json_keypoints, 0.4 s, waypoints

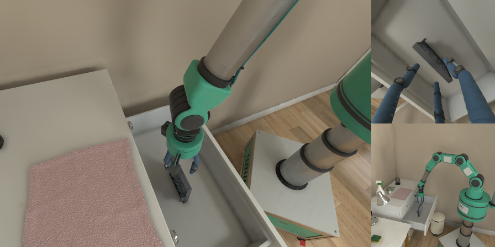R 371 -628 206, 0 1 -100, 71 -71 -1, 76. Camera 637 -577 801, -59 -12 -80, -31 95 9
{"arm": {"points": [371.5, -628.9, 326.3, 337.0, -593.7, 206.8, 405.0, -662.0, 205.9]}}

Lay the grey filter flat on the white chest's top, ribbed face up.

{"arm": {"points": [371.2, -628.3, 320.9, 337.0, -593.8, 201.0, 405.1, -662.1, 200.8]}}
